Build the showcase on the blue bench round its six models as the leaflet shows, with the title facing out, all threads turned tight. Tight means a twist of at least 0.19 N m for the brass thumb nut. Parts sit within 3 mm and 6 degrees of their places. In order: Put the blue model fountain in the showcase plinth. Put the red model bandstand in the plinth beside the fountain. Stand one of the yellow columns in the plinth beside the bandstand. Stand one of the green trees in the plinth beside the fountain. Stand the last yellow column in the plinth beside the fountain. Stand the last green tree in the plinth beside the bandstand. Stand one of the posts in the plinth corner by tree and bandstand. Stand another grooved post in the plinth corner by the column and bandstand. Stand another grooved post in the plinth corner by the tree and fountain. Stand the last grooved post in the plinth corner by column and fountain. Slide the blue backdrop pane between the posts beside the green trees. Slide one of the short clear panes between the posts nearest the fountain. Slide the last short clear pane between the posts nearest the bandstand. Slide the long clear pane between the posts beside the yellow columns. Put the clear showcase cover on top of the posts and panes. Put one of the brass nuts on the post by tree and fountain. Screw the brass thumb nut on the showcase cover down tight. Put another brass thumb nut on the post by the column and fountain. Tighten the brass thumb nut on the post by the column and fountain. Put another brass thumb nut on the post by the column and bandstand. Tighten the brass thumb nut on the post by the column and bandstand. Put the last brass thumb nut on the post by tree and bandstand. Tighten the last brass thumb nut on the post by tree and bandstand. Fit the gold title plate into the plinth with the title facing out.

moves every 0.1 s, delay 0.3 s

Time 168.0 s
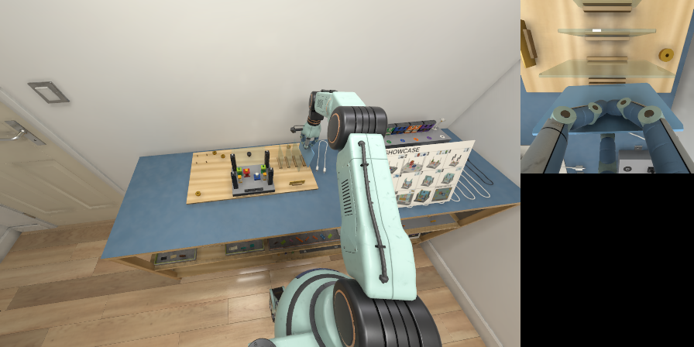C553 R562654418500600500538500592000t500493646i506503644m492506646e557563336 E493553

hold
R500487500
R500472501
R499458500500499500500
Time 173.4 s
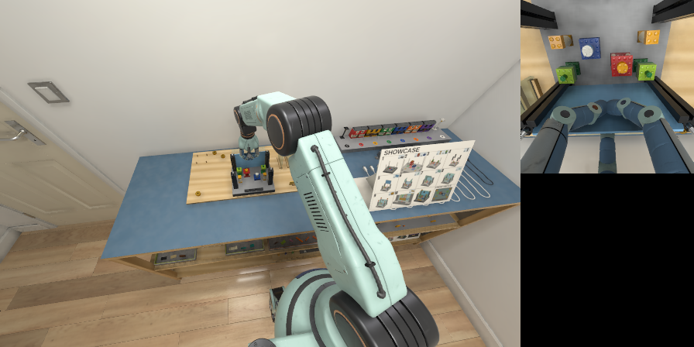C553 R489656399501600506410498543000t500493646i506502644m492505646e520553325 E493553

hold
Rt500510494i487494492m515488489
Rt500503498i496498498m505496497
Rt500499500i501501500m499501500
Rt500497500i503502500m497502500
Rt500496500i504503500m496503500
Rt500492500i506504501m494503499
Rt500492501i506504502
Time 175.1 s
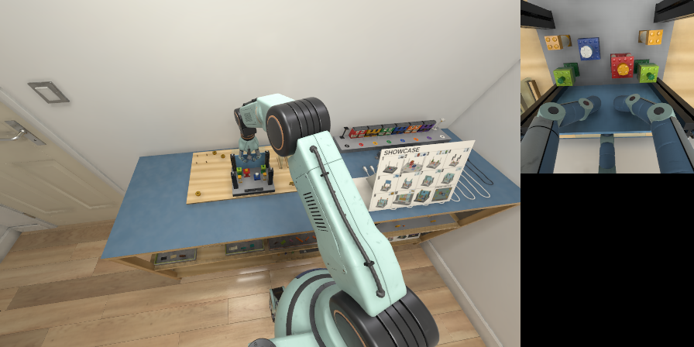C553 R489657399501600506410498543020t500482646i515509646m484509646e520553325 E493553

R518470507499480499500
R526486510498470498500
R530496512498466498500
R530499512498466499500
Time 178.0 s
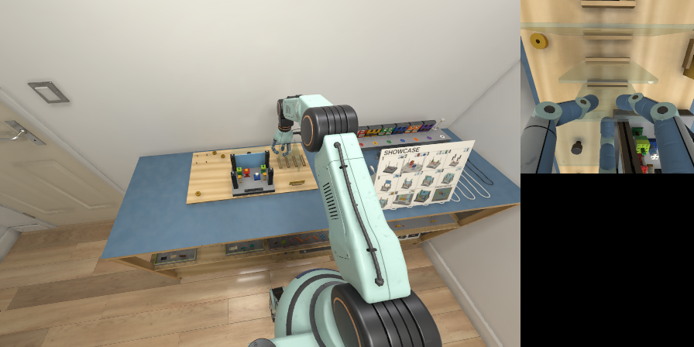C553 R529661414500600500463500407026t500479646i518511646m482511646e540563335 E493553

Rt500504500i497498500m504498500
hold
Rt500504500i497498500m504497500
Rt500504500i496498500m504497500
Rt500504500i496498500m504497500
Rt500504500i496498500m504498500
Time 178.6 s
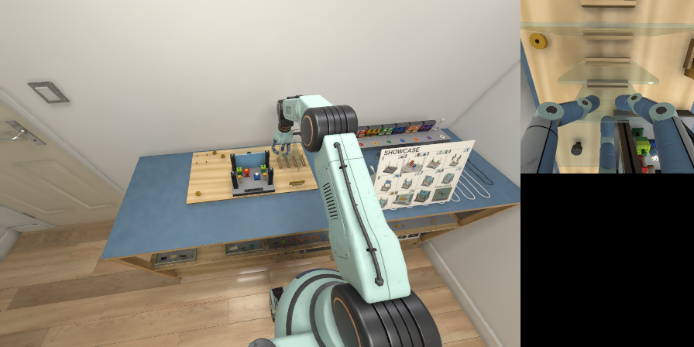C553 R529661414500600500463500407020t500482646i516509646m485509647e540563335 E493553

Rt500504500i496498500m505498500
Rt500504500i496498500m505498500
Rt500504500i496498500m505497500
Rt500505500i498499500m500500499
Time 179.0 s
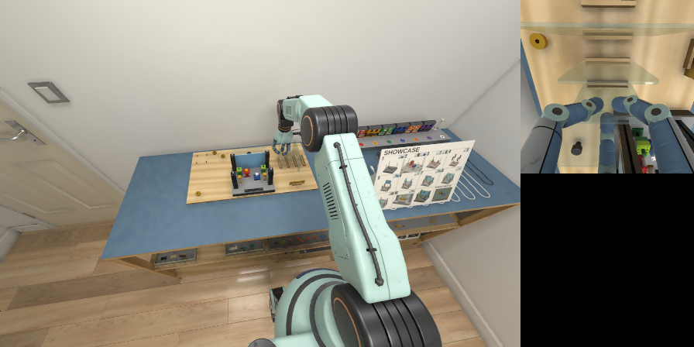C553 R529661414500600500463500407011t500487646i512507646m489506647e540563335 E493553

Rt500505500i501500500
Rt500506500
Rt500504497i494497497m508495496
Rt500509494i486492493m516490492
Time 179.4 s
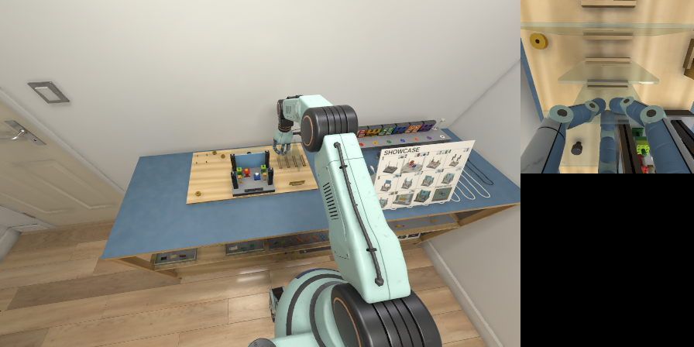C553 R529661414500600500463500407006t500490647i510506647m490506648e540563335 E493553

Rt500513490i480489487m522486486
Rt500515491i482490487m522486485
Rm522487485
hold
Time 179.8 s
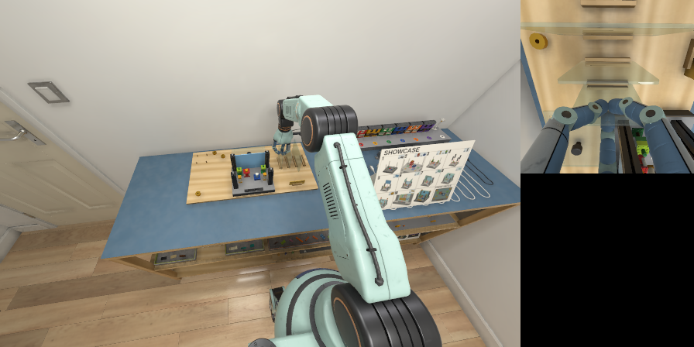C553 R529661414500600500462500407001t500493646i507503645m491506647e540563335 E493553

hold
R500495500
R500489500
R500484500
R500482500
R500483500
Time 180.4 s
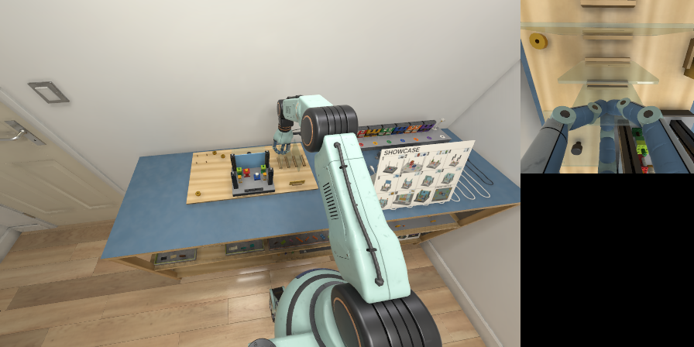C553 R529659414500600500462500407000t500493646i506503645m492505647e540561335 E493553

R500485500
R500492500
hold
hold
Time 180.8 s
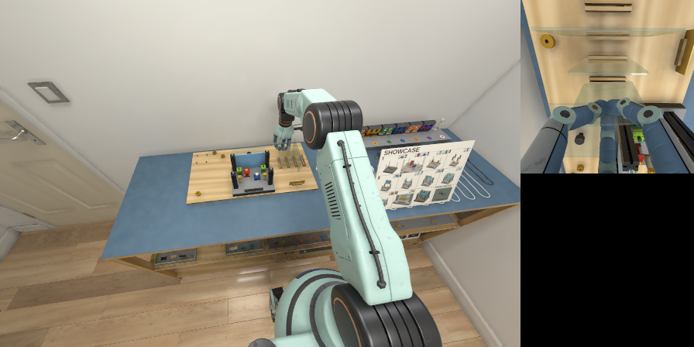C553 R529652414500600500463500407000t500493646i506502645m492505647e540558333 E493553

R500488500
R500475499
R498463498
R496456495499501500500
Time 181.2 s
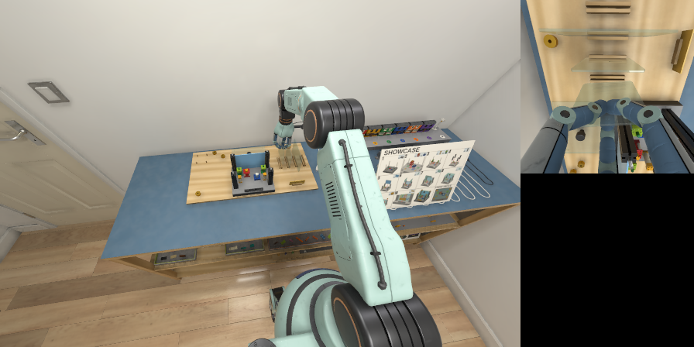C553 R529650413500600500463500407000t500493646i506502645m492505647e541557333 E493553

R492451489
R487452482499501501500
R480464471499502502500
R474479462499503503500
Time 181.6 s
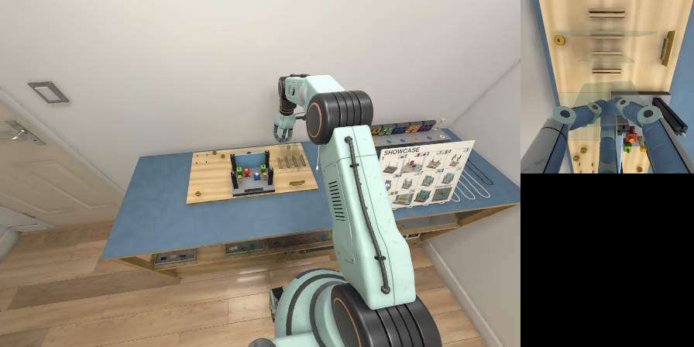C553 R528633412500600500462500408000t500493646i506502645m492505647e540547328 E493553

R474491462499503503500
R477499467499503502500
R483506477
R490510486499501501500
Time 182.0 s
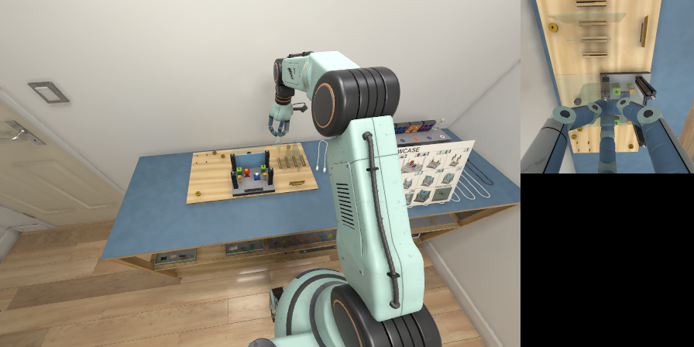C553 R518620398496600500459498409000t500493646i506502645m492505647e538532316 E493553

R496507494
hold
R500500500
hold
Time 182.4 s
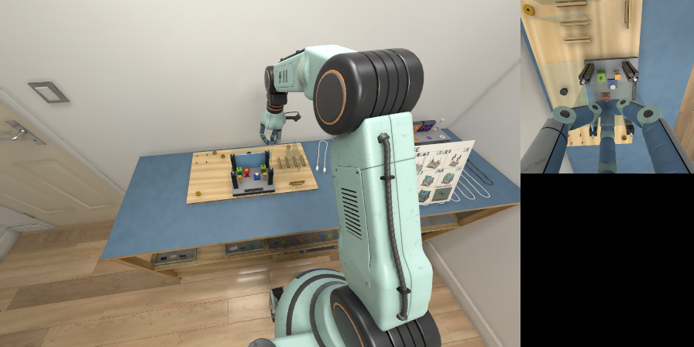C553 R512623389495600499456497410000t500493646i506502645m492505647e536529312 E493553

R500501500
R501503500
R501504500
R501505500
R500505500
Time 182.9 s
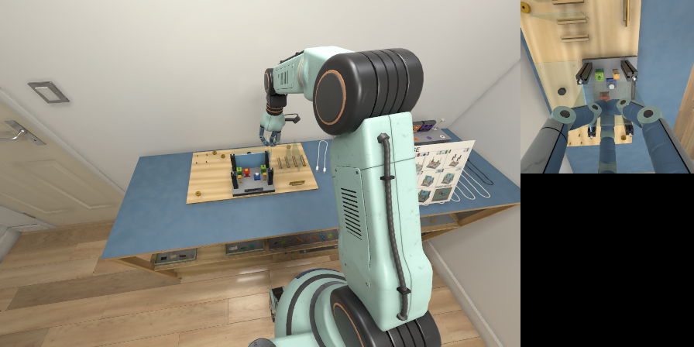C553 R512623389494600499456496410000t500493646i506502645m492505647e536529312 E493553

R500505500
R500505500
R500505500
R500504500
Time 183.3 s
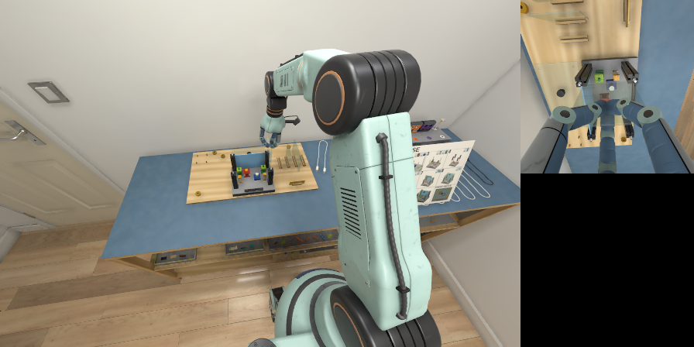C553 R512625389494600498456496410000t500493646i506502645m492505647e536530313 E493553

R500504500
R500505500
R500505500
R500504500m520486485
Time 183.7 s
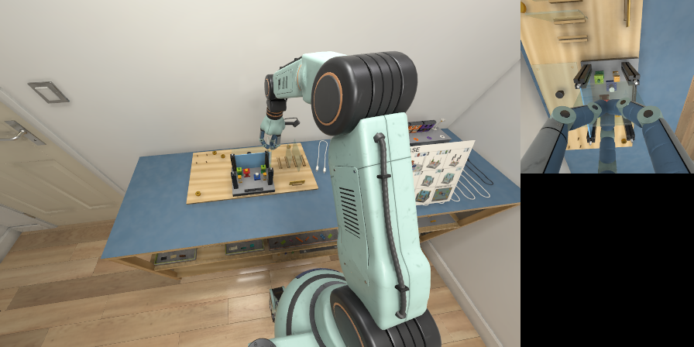C553 R512628389494600498456496410000t500493646i506502645m492505647e536530313 E493553

R500504500
hold
hold
hold
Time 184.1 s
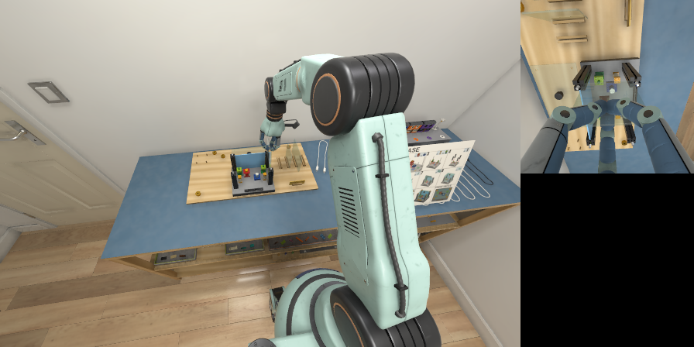C553 R512630389494600499456496410000t500493646i506502645m492505647e536531314 E493553

R500508499
R500518500
R500526500
R500529500
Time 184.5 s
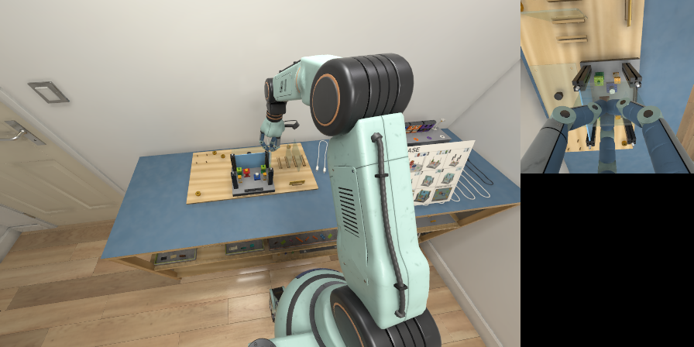C553 R512631389494600499456496410000t500493646i506502645m492505647e536532315 E493553

R500531500
R500531500
R500528499
R500522499
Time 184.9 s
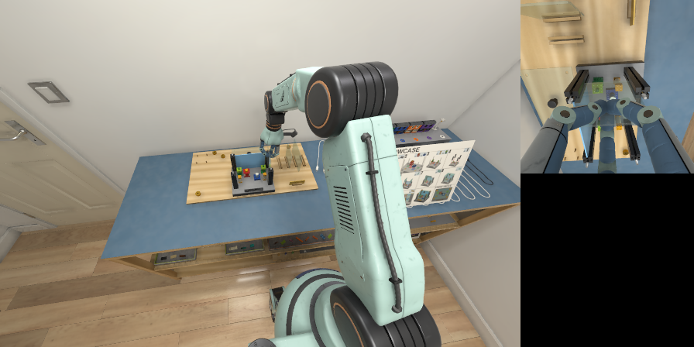C553 R512643389495600498456496410000t500493646i506502645m492505647e535536319 E493553

R500517500
R499511500
R499506500
hold
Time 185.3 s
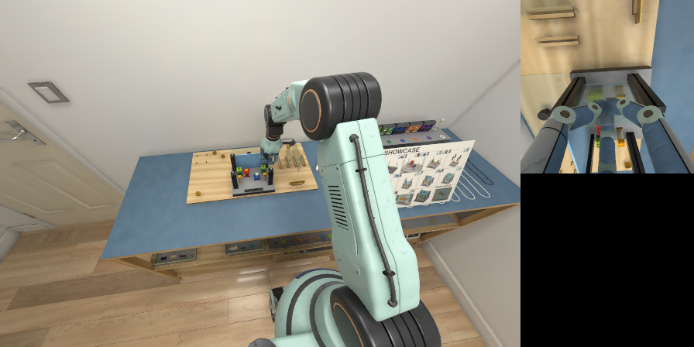C553 R512654389495600498456496410000t500493646i506502645m492505647e534541322 E493553

hold
R500500500
hold
hold
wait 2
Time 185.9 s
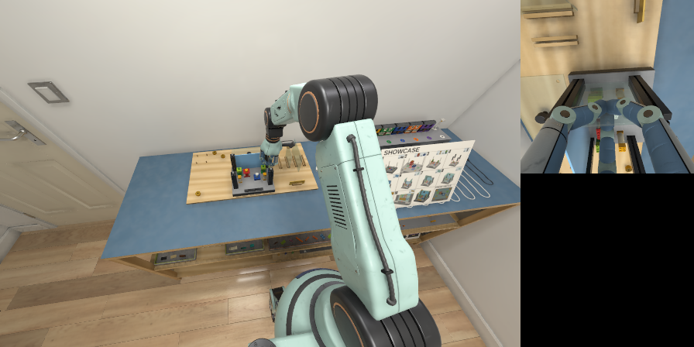C553 R512655389494600499456496410000t500492646i507502645m492505647e534541322 E493553

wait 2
Rt500514491
Rt500510494i488495492m515491491
Rt500502498i497499498m504497498
Rt500497500i502502500m499501500
Rt500495500i504503500m497502500
Rt500494500i505504500m496502499
Rt500496500
Rm498501500
Ri500501500
hold
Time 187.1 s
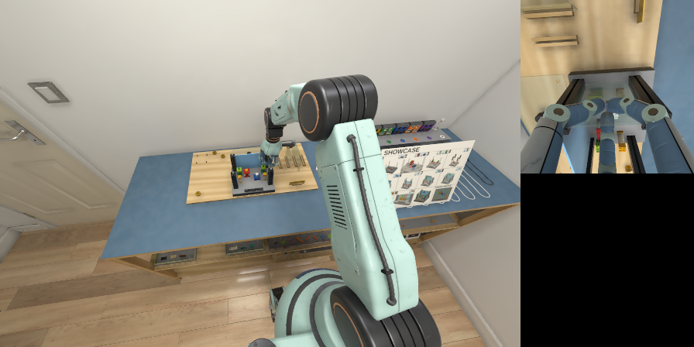C553 R512655389494600499456496410011t500486646i511505645m488507646e534541322 E493553

Rt500501500i499499500
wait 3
R500489500t500493501i506504501m495503500
R501477501i507505501
R506470506i505504501
R514470513500499499500t500497500i503503501
